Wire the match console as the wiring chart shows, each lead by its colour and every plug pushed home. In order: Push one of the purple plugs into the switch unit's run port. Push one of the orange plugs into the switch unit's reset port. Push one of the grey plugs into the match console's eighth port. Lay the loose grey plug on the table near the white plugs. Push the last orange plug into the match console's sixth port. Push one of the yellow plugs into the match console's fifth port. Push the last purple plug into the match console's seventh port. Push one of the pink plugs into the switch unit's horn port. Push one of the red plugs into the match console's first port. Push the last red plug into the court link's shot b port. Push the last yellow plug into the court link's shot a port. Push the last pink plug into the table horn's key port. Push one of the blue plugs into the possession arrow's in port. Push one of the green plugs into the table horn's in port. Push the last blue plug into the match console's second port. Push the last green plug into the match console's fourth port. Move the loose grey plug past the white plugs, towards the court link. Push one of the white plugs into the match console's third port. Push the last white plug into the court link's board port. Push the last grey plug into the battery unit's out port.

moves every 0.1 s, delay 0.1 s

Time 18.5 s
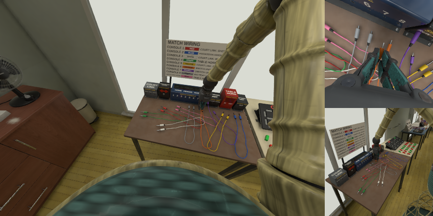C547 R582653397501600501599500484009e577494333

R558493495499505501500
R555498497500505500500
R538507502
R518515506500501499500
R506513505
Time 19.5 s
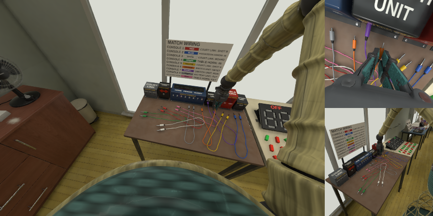C547 R605655397500600500598500478009e592498331

hold
R498506507504500499500
R497511514507500498500
R498510514505500499500
R500505511
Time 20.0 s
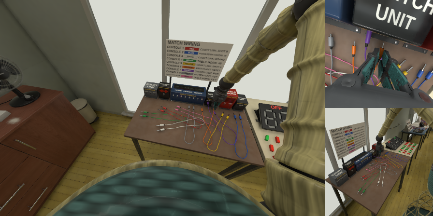C547 R605659401502600506598500478009e591500333

R502502510
R502500510
R500500507
hold
hold
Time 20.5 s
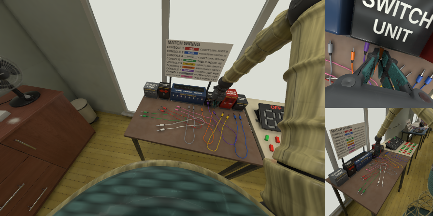C547 R605659405501600507597500478009e591503335

hold
hold
R501500506
R502500512
R501500511
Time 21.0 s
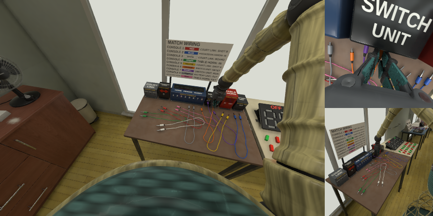C547 R606659407501600506597500478009e592504336

hold
R500500503
R499500500
R499500499
hold
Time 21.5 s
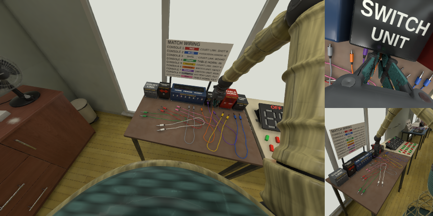C547 R606659407502600507597500478009e591503335

hold
R498500499500500500515
R499500499500500500510
hold
hold
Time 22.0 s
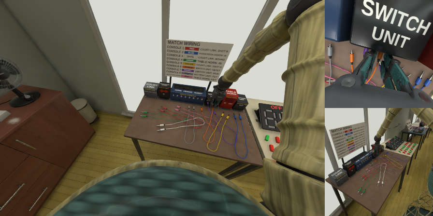C547 R606659407502600507597500478020e591503336

R499499500
R499490500497500501500
R497479499493500501500e502493494
R483477498494499501500e492488494
R465481497498498501500
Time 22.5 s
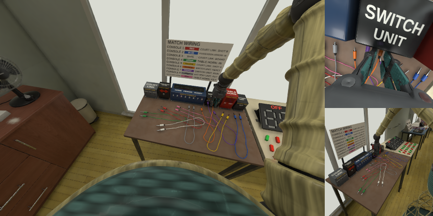C547 R602653407500600500598500478020e590500334

R451491496500498500500
R444498496500497500540
R446505496499497500540
R451508496499498500540
R462508497500499500531
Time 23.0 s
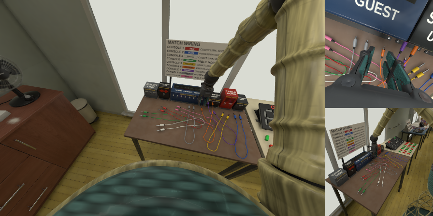C547 R575652404500600500598500483059e572496335

R473505498500499500500
R486502499
R496501499
hold
hold
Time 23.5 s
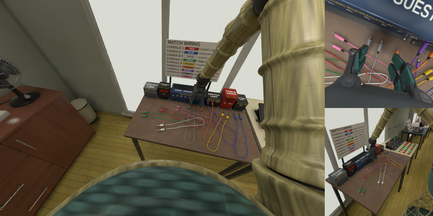C547 R568654404500600500599500484064e567497336

hold
hold
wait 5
R500505499501500500460
R499512499501500500460
R499515499500501500460
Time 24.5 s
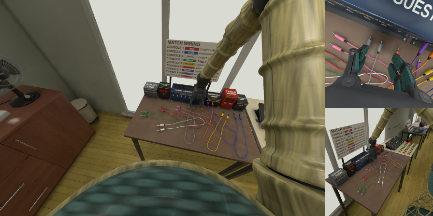C547 R568656404500600500599500484060e567498338

R499514500500501500471
R500513499
R500513499
R499514500
R499514500
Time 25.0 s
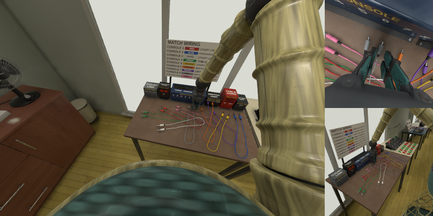C547 R568663403500600500598500483022e567504341

R500512500
R500509500
R500506500
R500504500
R500503500500500500490
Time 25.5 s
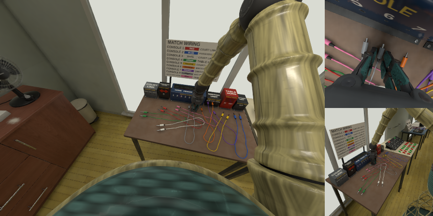C547 R568669403500600500598500483022e567507343

R500503500500500500478
hold
hold
hold
hold
R500489499
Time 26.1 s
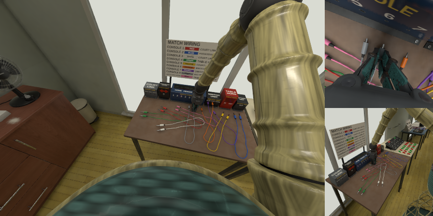C547 R568669404500600501598500483010e567507343

R500475499
R503464499
R510463497499501500500
R527473494499503500500
R540488492499504500500
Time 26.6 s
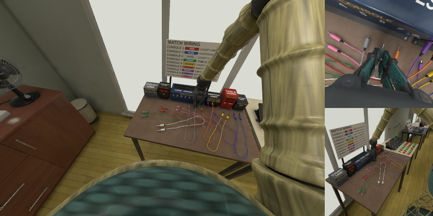C547 R571654403500600501598500482010e570496335

R533504497
R518514504500501500500
R505512505
hold
hold
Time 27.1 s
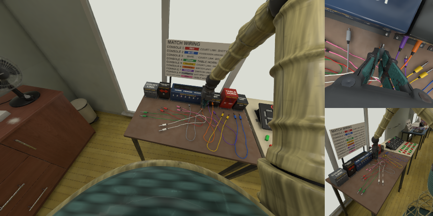C547 R583657402500600500598500478010e577498336

hold
hold
R499505509
R498509516500501500500
R499508516
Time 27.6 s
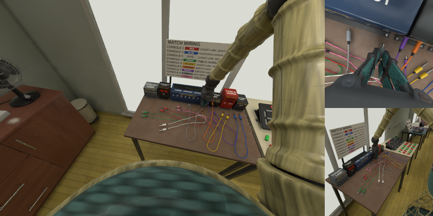C547 R583658405500600500598500478010e576501339

R500504512
R501501510
R502499510
R502500511
R503500512
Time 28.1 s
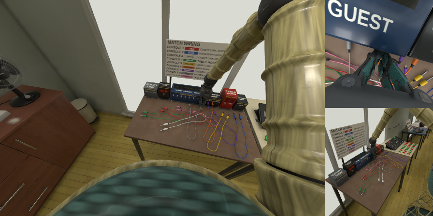C547 R583660411500600500597500478010e577505341

hold
hold
R501500502
R500500499
R500500498
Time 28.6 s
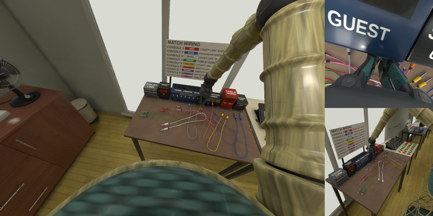C547 R583660412500600500597500478010e577505341

hold
hold
R500499499500500500514
R500499499500500500511
hold
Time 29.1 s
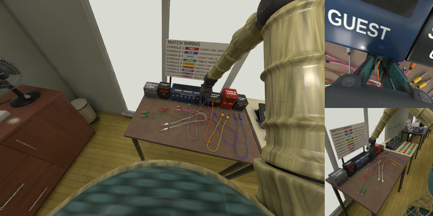C547 R583660412500600501597500477022e577505341

hold
R499499500
R499491500
R500481498500499500500
R501482486500494500500
